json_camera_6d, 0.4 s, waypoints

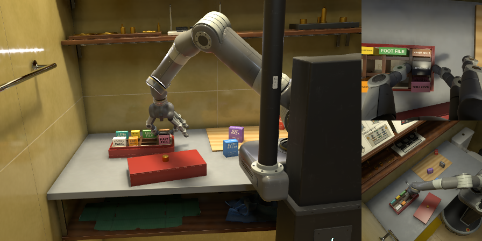R -77 50 1522, 6 74 67, 100 -7 -1, 52, tips 0 -39 176, 30 105 172, 0 37 178, -30 101 173. Camera 606, -4 -95 -31
{"arm": {"position": [-0.077, 0.050, 1.522], "rotation": [-0.034, -0.666, 0.746, 0.998, -0.065, -0.013], "gripper": 0.052, "thumb": [0.000, -0.039, 0.176], "index": [0.030, 0.105, 0.172], "middle": [0.000, 0.037, 0.178], "ring": [-0.030, 0.101, 0.173]}}

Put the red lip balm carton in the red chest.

{"arm": {"position": [-0.076, 0.031, 1.516], "rotation": [-0.034, -0.665, 0.746, 0.998, -0.066, -0.013], "gripper": 0.054, "thumb": [0.000, -0.039, 0.176], "index": [0.030, 0.125, 0.157], "middle": [0.000, 0.037, 0.178], "ring": [-0.030, 0.125, 0.157]}}
